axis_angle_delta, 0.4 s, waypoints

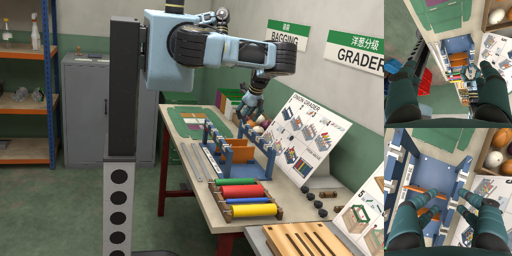R 421 146 176, 1 33 -94, 93 34 13, 36, tips 19 -26 131, 19 26 131, -19 26 131, -19 -25 131. L 334 369 360, -8 -39 -92, 98 -21 0, 112, tips 19 66 131, 19 -66 131, -19 -66 131, -19 66 131. Base. Camera -126 -1148 620, 22 91 -35, 98 -20 10

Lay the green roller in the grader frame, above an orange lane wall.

right position: -4.6 -13.2 -0.3; rotation: -0.27 -0.22 0.94 34.1; gripper: 3.6; index: 0.0 0.1 0.0; middle: 0.0 0.0 0.0; ring: 0.0 0.0 0.0
left position: 0.0 0.0 0.0; rotation: 0.86 -0.49 -0.11 0.1
base: 0.0 0.0 0.0
